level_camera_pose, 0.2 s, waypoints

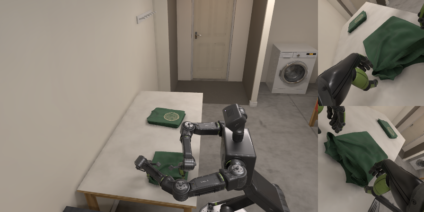R 87 1112 1019, 1 100 -3, -14 3 99, 40, tips 15 19 125, 21 74 126, 4 75 126, -13 75 122, -28 77 110. L -132 1115 1059, -1 100 -2, -16 -2 -99, 40, tips 15 -19 125, 21 -74 125, 4 -74 125, -12 -75 122, -28 -77 109. Base. Camera 1201, -3 49 87, 100 6 0
R522778505501600497486503599040t500500500i500500500m500500500r500500500l500500500 L467779515499600498484498401040t500500500i500500500m500500500r500500500l500500500 B500500500

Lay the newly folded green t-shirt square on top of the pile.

R522775508500600496485504599041l500501500 L468776518499600497484497401042i500499500m500499500r500499500l500499500
